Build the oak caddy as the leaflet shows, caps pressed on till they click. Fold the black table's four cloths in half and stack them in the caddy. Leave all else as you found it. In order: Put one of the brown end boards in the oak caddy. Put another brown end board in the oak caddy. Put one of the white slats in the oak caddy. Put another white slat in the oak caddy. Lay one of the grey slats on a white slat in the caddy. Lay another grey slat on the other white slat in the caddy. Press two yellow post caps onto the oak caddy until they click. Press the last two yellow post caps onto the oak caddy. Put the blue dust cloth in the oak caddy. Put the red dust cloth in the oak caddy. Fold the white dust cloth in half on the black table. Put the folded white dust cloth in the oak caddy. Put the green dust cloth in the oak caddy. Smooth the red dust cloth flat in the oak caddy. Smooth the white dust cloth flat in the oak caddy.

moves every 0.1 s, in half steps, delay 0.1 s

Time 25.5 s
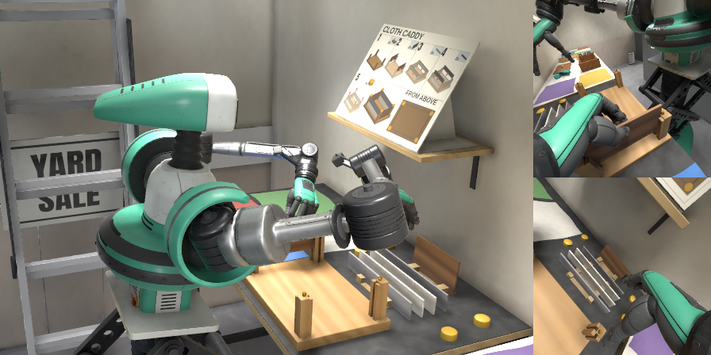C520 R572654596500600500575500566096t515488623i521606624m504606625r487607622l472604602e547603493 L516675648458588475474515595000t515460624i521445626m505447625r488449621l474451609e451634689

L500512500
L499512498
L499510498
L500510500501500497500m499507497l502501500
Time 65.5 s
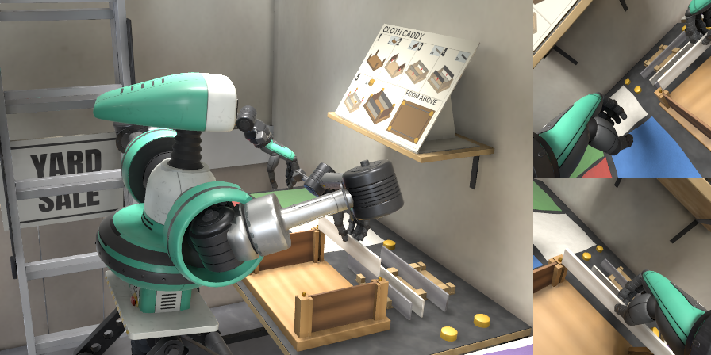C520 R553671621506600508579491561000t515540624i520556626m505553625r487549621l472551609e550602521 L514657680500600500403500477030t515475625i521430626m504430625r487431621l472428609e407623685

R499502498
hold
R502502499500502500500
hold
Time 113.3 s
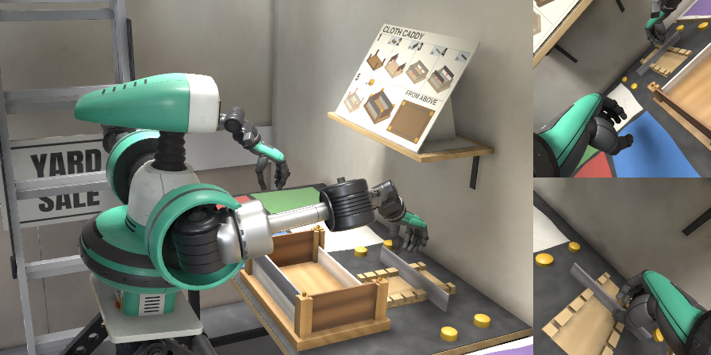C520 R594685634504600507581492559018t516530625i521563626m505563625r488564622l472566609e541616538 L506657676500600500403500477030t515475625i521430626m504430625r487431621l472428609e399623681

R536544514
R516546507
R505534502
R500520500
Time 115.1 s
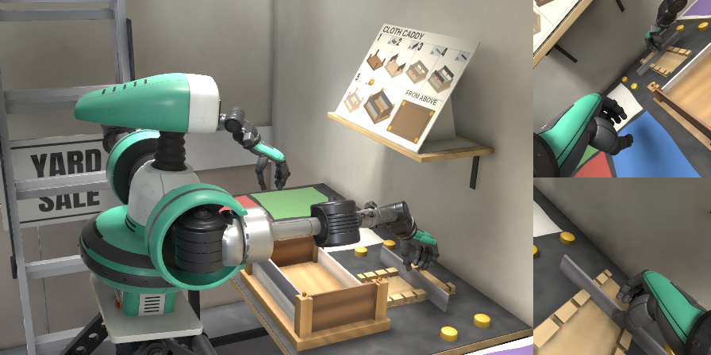C520 R601699637505600508580492559018t516530625i521563626m505563625r488564622l472566609e537631548 L506657676500600500403500477030t515475625i521430626m504430625r487431621l472428609e399623681

R500510500
R502510499
R502510499
R500508500
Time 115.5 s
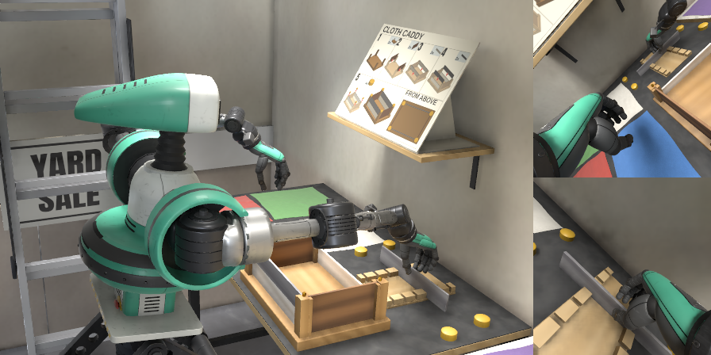C520 R602701637504600507581493558018t516530625i521563626m505563625r488564622l472566609e536633549 L506657676500600500403500477030t515475625i521430626m504430625r487431621l472428609e399623681

R500506500
hold
hold
hold
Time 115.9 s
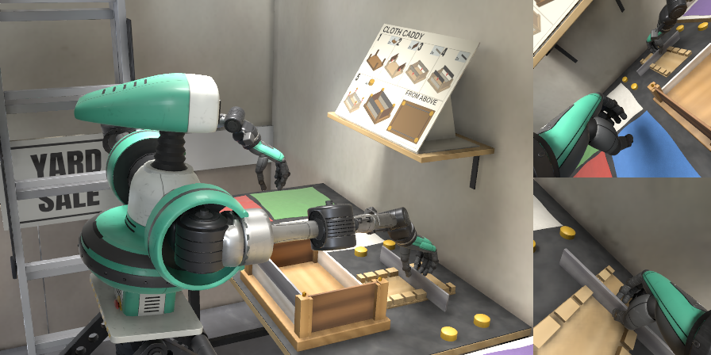C520 R602703637504600507581492558018t516530625i521563626m505563625r488564622l472566609e536634550 L506657676500600500403500477030t515475625i521430626m504430625r487431621l472428609e399623681

Rt499505500i500495500m499497501r500496500l500496500
Rt499506500i500494500m499496501r500495500l500495500
Rt500506500i500494500m500495500r500495500l500495500
Rt500506500i500494500m500494500r500495500l500495500
Rt500506500i500494500m500494500r500495500l500495500
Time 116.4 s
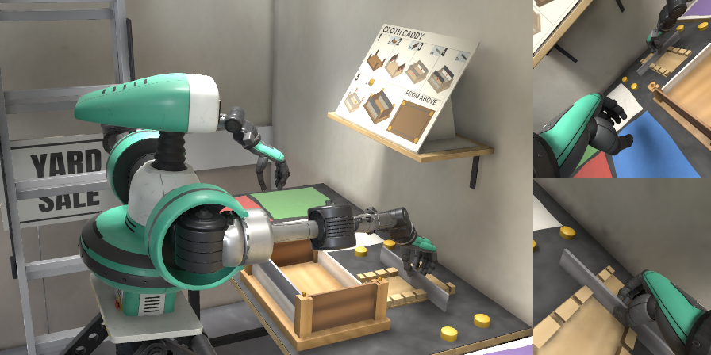C520 R602703637504600507581492558007t515536625i521557626m504559626r488559622l472561609e536634550 L506657676500600500403500477030t515475625i521430626m504430625r487431621l472428609e399623681

Rt500500499i499498499m500494499r500495500l500495500
Rt500506498i499495498m500498499r500494500l500493500
Rt502522491i499488495m500496497r500494500l500494500
R500500500t504536483i499481492m501493496
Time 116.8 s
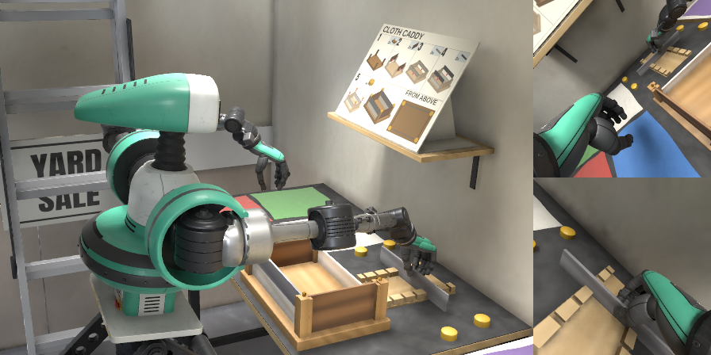C520 R602703637504600507581493558003t515537625i521556626m504553625r488552622l472553610e536634550 L506657676500600500403500477030t515475625i521430626m504430625r487431621l472428609e399623681

Rt506541477i498476489m501491495
Rt505540478m501491495r501494497
Rt502539478i493475488r501493497
hold
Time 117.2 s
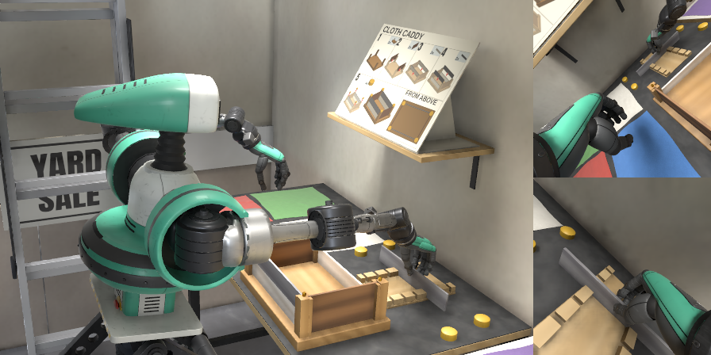C520 R601703637504600507581493558000t517540624i522556626m504553624r487550622l472551609e536634550 L506657676500600500403500477030t515475625i521430626m504430625r487431621l472428609e399623681

hold
Rr501495498
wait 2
R502490499t502538478r501496498
R500478500
R499462498
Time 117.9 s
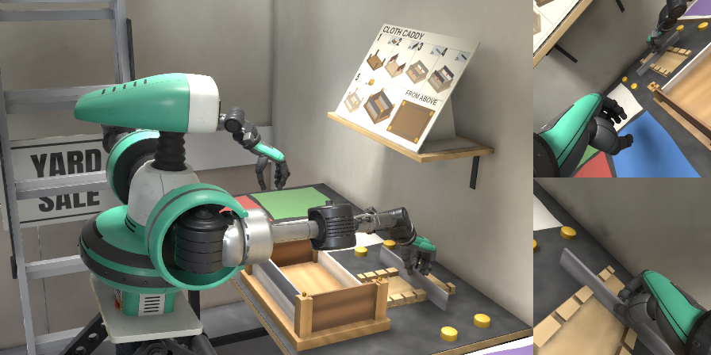C520 R601702637504600507581493559000t517540624i520556626m504553624r487549622l472551609e536633549 L506657676500600500403500477030t515475625i521430626m504430625r487431621l472428609e399623681

R495454498
R481450495t501537479r502495497
R467450491501500497500
R461450487
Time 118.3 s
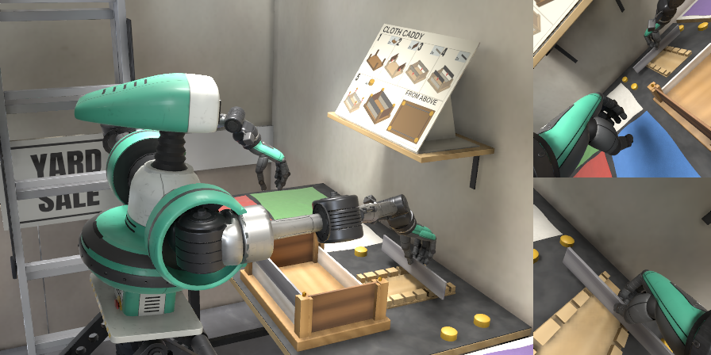C520 R600693636504600507581492558000t517541624i520556626m504553624r487549622l472551609e539626545 L506657676500600500403500477030t515475625i521430626m504430625r487431621l472428609e399623681

R457454485t500537479i499474487r501494497
R458454487502498499500
R458454487
R456456488
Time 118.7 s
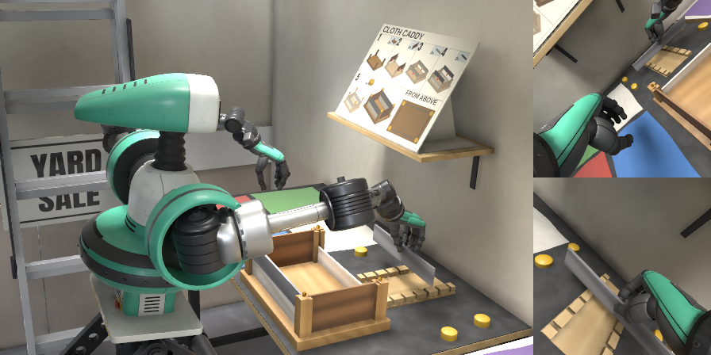C520 R591683633507599508580490559000t517540624i521556626m504553624r488548621l472551609e541615536 L506657676500600500403500477030t515475625i521430626m504430625r487431621l472428609e399623681

R456456488500500500500
R458454487502498499500e497456474
R456454488
R453462485t499537479
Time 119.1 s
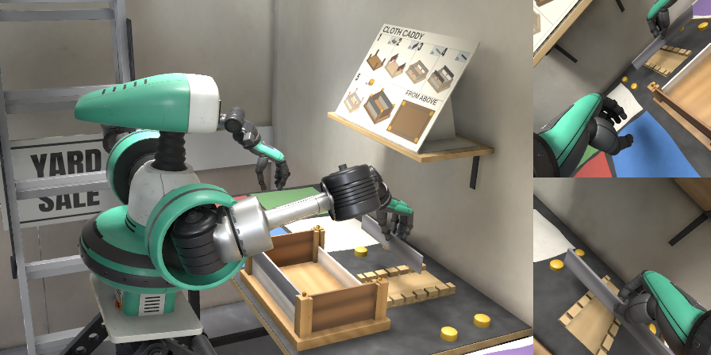C520 R582673630508599509580488559000t517540624i521556626m504553624r487548621l472551609e541606530 L506657676500600500403500477030t515475625i521430626m504430625r487431621l472428609e399623681

R447470484500500500500
R445480483
R442488482500500500500
R442498482
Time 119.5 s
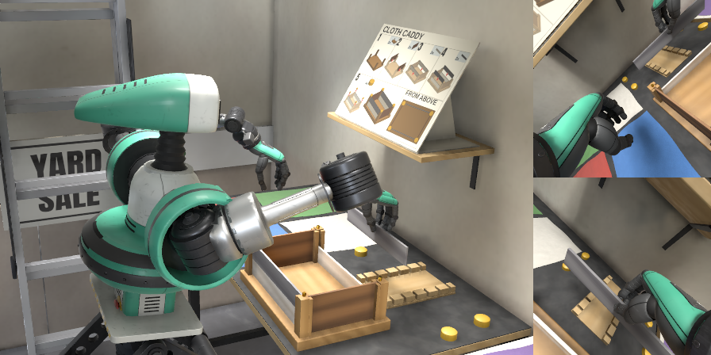C520 R571667627508599510579488559000t517540624i521556626m504553624r487548621l472551609e540599524 L506657676500600500403500477030t515475625i521430626m504430625r487431621l472428609e399623681

R443504484t498537480
R450508484
R458506487
R469504490
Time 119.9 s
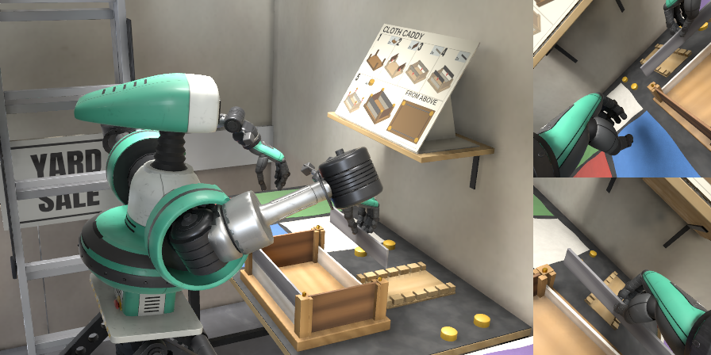C520 R558667623508599510579487559000t517540624i521556626m504553624r487548621l472551609e540596521 L506657676500600500403500477030t515475625i521430626m504430625r487431621l472428609e399623681

R481502495
R492502498
hold
Rt497537479m500492496
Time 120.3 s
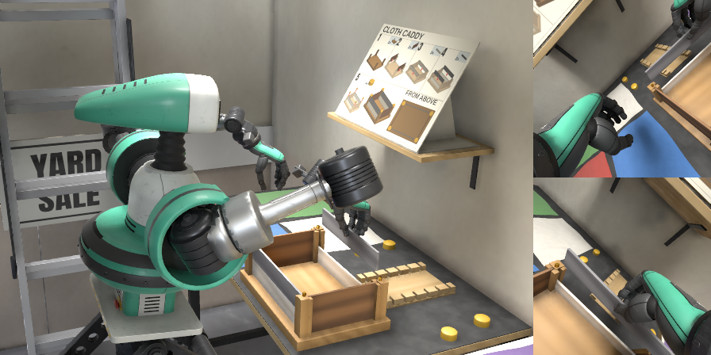C520 R554668621508599510579488559000t517540624i521556626m504553624r487548621l472551609e539596520 L506657676500600500403500477030t515475625i521430626m504430625r487431621l472428609e399623681

hold
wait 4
R499500498
R498502497503498501500
R496504497503494501500
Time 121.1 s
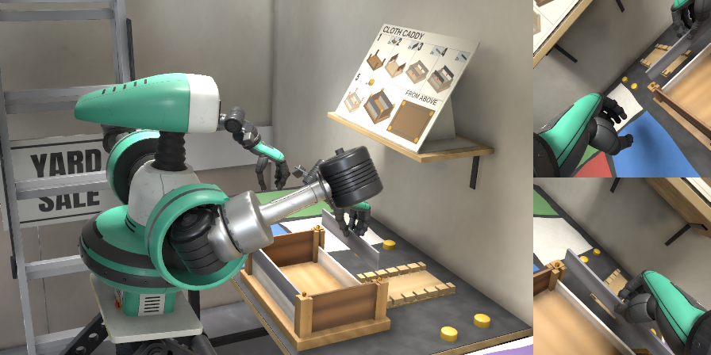C520 R554668621508599510579488560000t516540624i521556626m503553624r487548621l472551609e539596520 L506657676500600500403500477030t515475625i521430626m504430625r487431621l472428609e399623681

R496506497503494501500t496537479
R498508497
R498510497500498500500
R499510498500498500500
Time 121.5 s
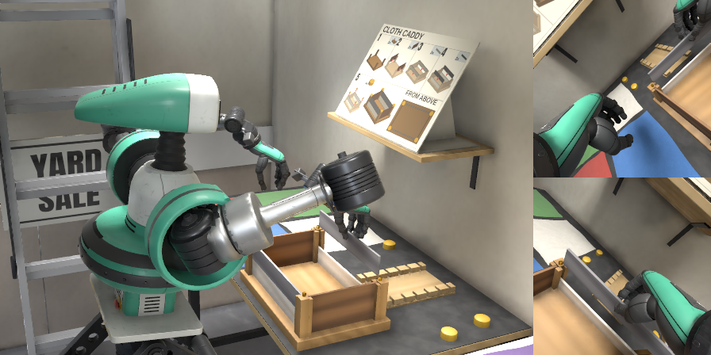C520 R553670621507599512577487562000t516540624i521556626m503553624r487548621l472551609e540597519 L506657676500600500403500477030t515475625i521430626m504430625r487431621l472428609e399623681

R500508500
R500506500
R500504500
hold
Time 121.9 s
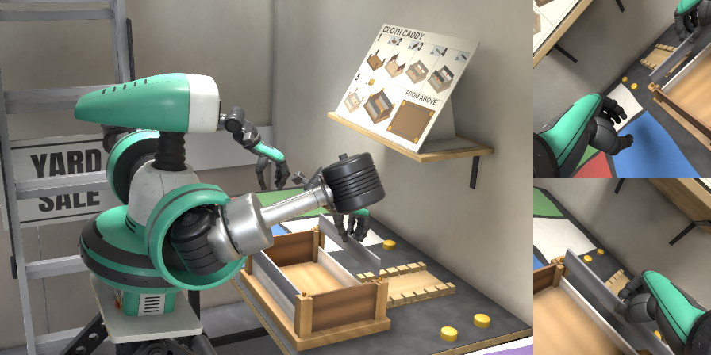C520 R553672621507599512577487563000t516540624i521556626m503553624r487548621l472551609e540598519 L506657676500600500403500477030t515475625i521430626m504430625r487431621l472428609e399623681

hold
Rt495536480
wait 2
R499500498
R499502498
R499504498
hold
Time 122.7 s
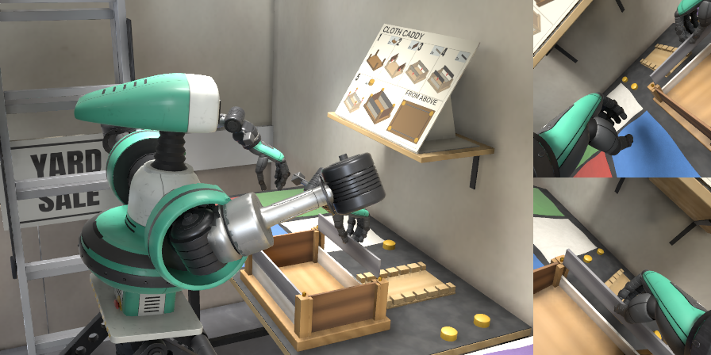C520 R553672620507599512577487563000t516540624i521556626m503553624r487548621l472551609e541598519 L506657676500600500403500477030t515475625i521430626m504430625r487431621l472428609e399623681

R500502500502502499500
R500502500
R500504500500500500500
R500506500
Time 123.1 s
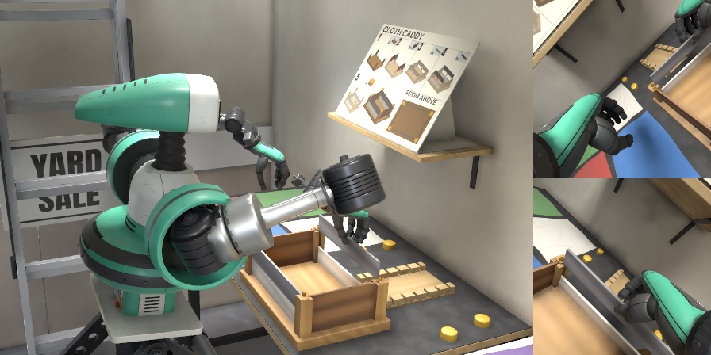C520 R553673621507599513578486562000t516540624i521556626m503553624r487548621l472551609e541599519 L506657676500600500403500477030t515475625i521430626m504430625r487431621l472428609e399623681

R500508500
R500508500
R500508500t494536480m501493497
R500508500
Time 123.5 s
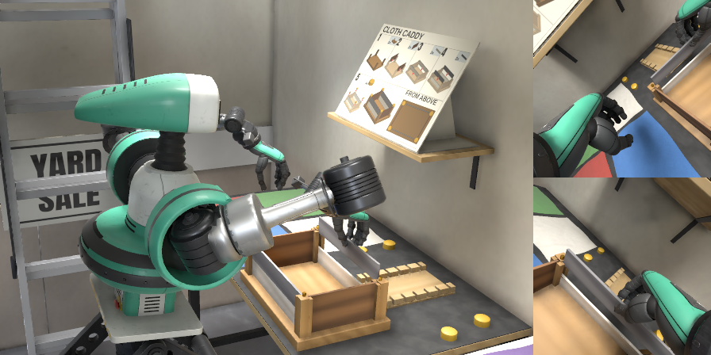C520 R553675621507599512577487562000t516540624i521556626m503553624r487548621l472551609e541600519 L506657676500600500403500477030t515475625i521430626m504430625r487431621l472428609e399623681

R499510498
R499510498
R500510500
R498510501
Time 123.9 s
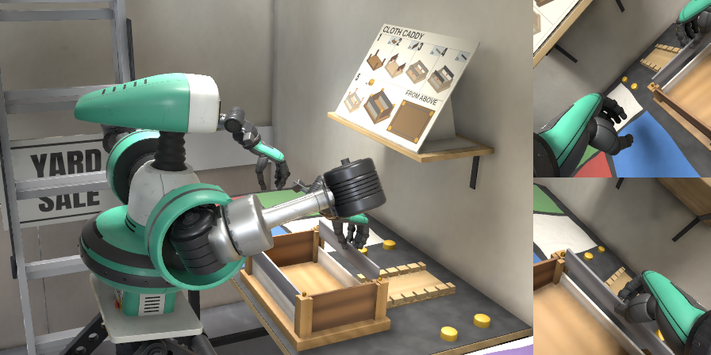C520 R553677620507599512577487562000t515540624i521556626m504553625r487548621l472551609e541601520 L506657676500600500403500477030t515475625i521430626m504430625r487431621l472428609e399623681

R498510501e500502504
R500510500e500502504
R500510500i498473486e500502504
R499510498
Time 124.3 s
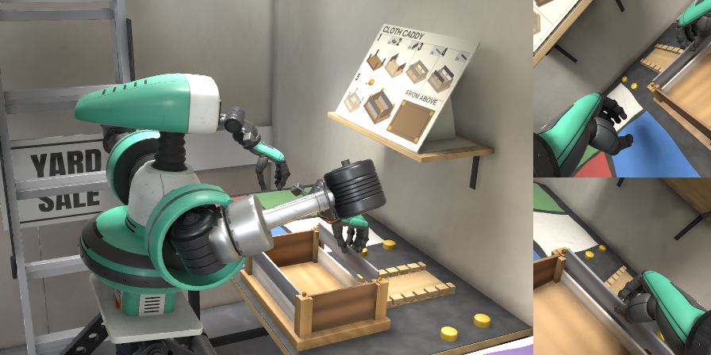C520 R553679621507599512577487562000t515540624i521556626m504553625r487548622l472551609e542602520 L506657676500600500403500477030t515475625i521430626m504430625r487431621l472428609e399623681

R499510498
R500510500
R500512500
R499512498
